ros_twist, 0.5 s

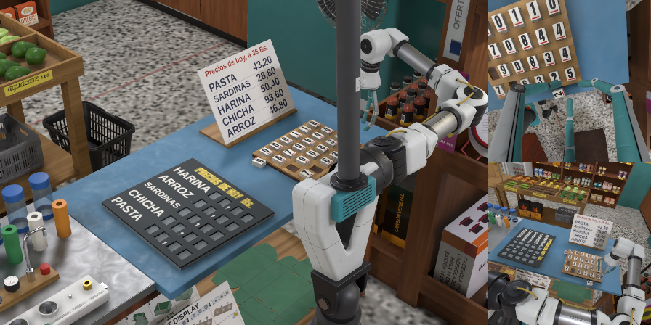R 425 -573 113, 2 4 -100, -66 -75 -5, 41, tips 0 -27 200, 23 14 200, -23 14 200. Base. Camera -830 1106 1383, 60 -56 -57, -67 -74 1

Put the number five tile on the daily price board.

twist: {linear: {x: 0.018, y: -0.003, z: -0.012}, angular: {x: -0.05, y: 0.02, z: 0.31}}
gripper: {position: 0.041}
thumb: {thumb_x: 0.000, thumb_y: 0.000, thumb_z: 0.000}
index: {index_x: 0.000, index_y: 0.000, index_z: 0.000}
middle: {middle_x: 0.000, middle_y: 0.000, middle_z: 0.000}
cmd_vel: {linear: {x: 0.000, y: 0.000}, angular: {z: 0.000}}
